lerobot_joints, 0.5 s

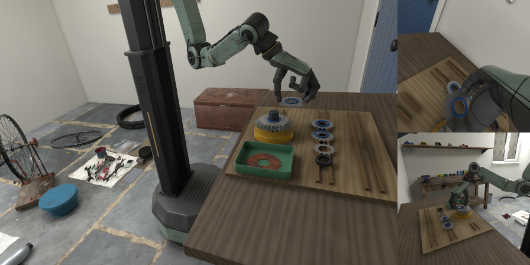R joints 36 14 102 25 -87 -39, 573 -233 980, 1 1 -100, 99 14 1, 65, tips 20 13 149, 31 95 150, 8 99 150, -14 51 68. Torso joints 766. Base. Camera 598 -1046 1298, -38 79 -48, 92 37 -12
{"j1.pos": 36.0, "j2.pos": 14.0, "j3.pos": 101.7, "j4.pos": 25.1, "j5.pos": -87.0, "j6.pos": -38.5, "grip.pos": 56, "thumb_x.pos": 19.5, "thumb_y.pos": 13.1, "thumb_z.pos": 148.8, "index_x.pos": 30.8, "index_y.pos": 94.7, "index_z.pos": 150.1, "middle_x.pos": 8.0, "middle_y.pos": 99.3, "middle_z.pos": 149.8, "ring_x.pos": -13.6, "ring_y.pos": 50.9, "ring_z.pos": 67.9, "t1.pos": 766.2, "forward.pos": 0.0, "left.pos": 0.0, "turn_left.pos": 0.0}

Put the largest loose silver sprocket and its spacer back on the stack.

{"j1.pos": 45.4, "j2.pos": 13.9, "j3.pos": 101.2, "j4.pos": 29.0, "j5.pos": -90.7, "j6.pos": -46.5, "grip.pos": 43, "thumb_x.pos": 20.5, "thumb_y.pos": 31.1, "thumb_z.pos": 146.9, "index_x.pos": 30.0, "index_y.pos": 86.7, "index_z.pos": 149.2, "middle_x.pos": 8.0, "middle_y.pos": 89.4, "middle_z.pos": 147.9, "ring_x.pos": -13.6, "ring_y.pos": 50.6, "ring_z.pos": 67.8, "t1.pos": 766.2, "forward.pos": 0.0, "left.pos": 0.0, "turn_left.pos": 0.0}
